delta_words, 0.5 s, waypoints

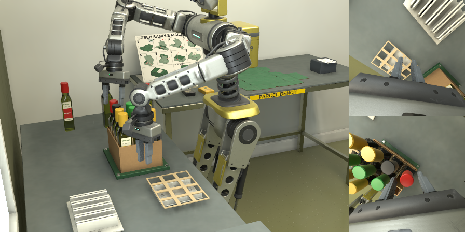R -252 535 1593, -8 98 -20, -92 0 39, 56. L -109 600 1223, 0 100 0, -76 0 65, 22. Base. Camera 1522, -1 35 94, 100 3 0

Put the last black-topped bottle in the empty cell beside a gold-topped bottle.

R left 15 up 54 away 51 tipaway 4 ccw 2 tipright 1 L right 0 B500500500
